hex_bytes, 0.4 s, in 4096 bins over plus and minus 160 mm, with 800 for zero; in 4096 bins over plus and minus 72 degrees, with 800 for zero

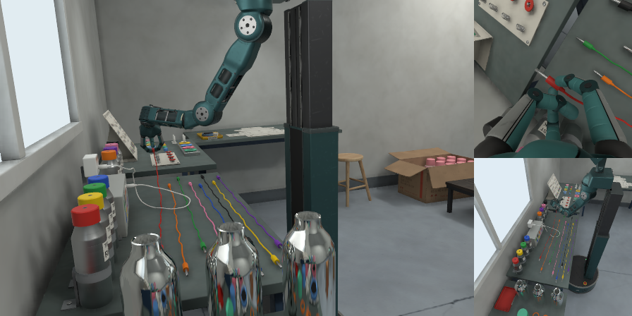R -392 280 1697, -7 85 52, 25 52 -82, 21, tips 0 30 106, 11 7 151, -12 7 151. Base. Camera 447, -1 20 98, 100 5 0

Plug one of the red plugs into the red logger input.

80BA1633893085A654F53800800800800800800800800800800800800
